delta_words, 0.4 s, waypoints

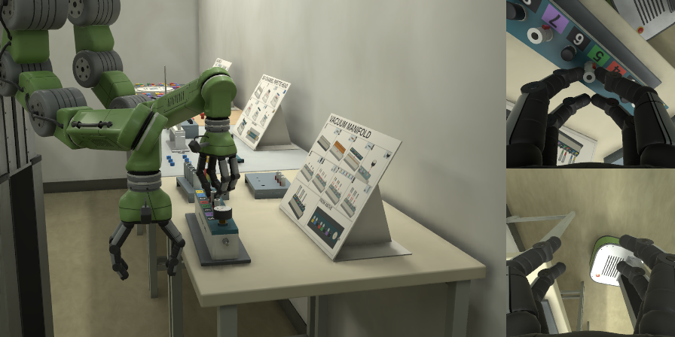R -191 450 1102, 0 100 0, -98 0 -20, 68, tips 18 -42 146, 18 42 146, -18 42 146, -18 -42 147. L -84 421 1514, 0 100 0, -75 0 66, 9, tips 19 11 146, 18 -14 147, -18 -7 145, -18 8 145. Base. Camera 1384, 0 23 97, 100 0 0

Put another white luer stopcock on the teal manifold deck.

R away 1 tipaway 0 open 1t500500500i500501500m500500500r500499500 L away 1 open 3t500501500i500498500m500498500r500502500 B500500500
